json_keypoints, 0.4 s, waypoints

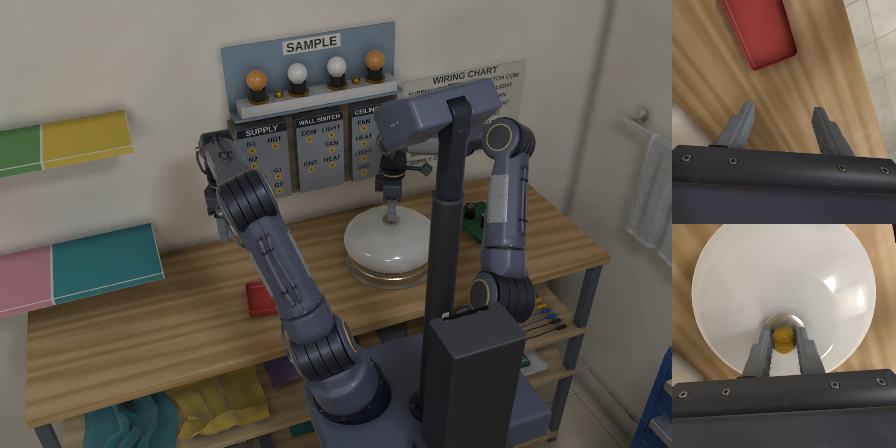R 516 -145 1025, 0 0 -100, -91 41 0, 25. L 476 294 1118, 0 0 -100, -84 54 0, 62. Base. Camera -819 460 2042, 77 -26 -58, -34 -94 -3
{"right": {"points": [516.0, -145.5, 1144.5, 536.5, -154.3, 1024.5, 495.4, -136.1, 1024.5]}, "left": {"points": [476.7, 293.7, 1238.4, 441.9, 316.0, 1118.6, 510.7, 271.7, 1118.2]}, "base": [0.0, 0.0, 0.000]}

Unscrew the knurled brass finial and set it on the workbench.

{"right": {"points": [516.1, -145.2, 1144.7, 533.8, -134.6, 1024.6, 497.5, -155.7, 1024.7]}, "left": {"points": [476.7, 293.8, 1238.4, 441.8, 316.1, 1118.6, 510.6, 271.8, 1118.3]}}
